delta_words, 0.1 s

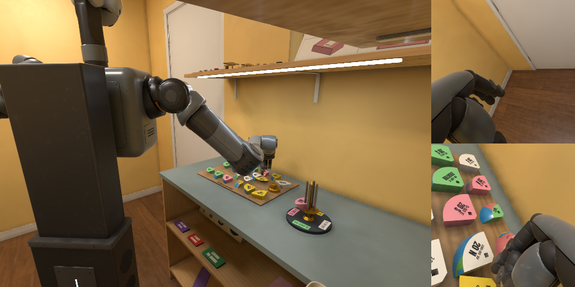R 253 446 1076, 0 100 0, 21 0 98, 0, tips 23 44 81, 23 47 124, 6 44 75, -13 40 67. L -763 87 1047, 1 100 0, -6 0 -100, 96, tips 17 13 122, 29 -106 123, 6 -107 125, -18 -107 121. Base. Camera 495, 0 25 97, 100 1 0

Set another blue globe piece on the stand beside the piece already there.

R right 1 down 13 away 1 cw 1t500500500i500500500m500500500r500500500 L right 0 B500500500
